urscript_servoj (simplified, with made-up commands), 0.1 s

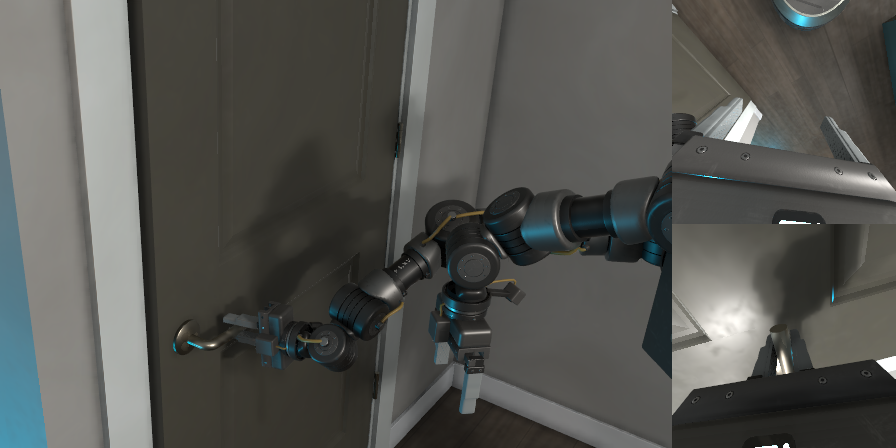R joints 84 23 -116 59 -19 -69 48, 832 -385 902, 80 -59 -10, -7 8 -99, 19. L joints 135 -17 -137 81 -32 50 -164, 525 -52 1001, 0 0 -100, 0 100 0, 110. Torso joints 641. Camera 909 836 1685, -19 -89 -42, -98 18 5
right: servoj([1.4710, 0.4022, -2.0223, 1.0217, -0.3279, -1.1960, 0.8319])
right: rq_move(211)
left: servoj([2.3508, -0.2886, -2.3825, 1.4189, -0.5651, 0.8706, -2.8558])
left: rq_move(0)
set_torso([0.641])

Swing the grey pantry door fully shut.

right: servoj([1.4536, 0.3719, -2.0147, 0.9298, -0.3260, -1.1502, 0.8124])
right: rq_move(254)
left: servoj([2.3485, -0.2896, -2.3846, 1.4141, -0.5645, 0.8743, -2.8579])
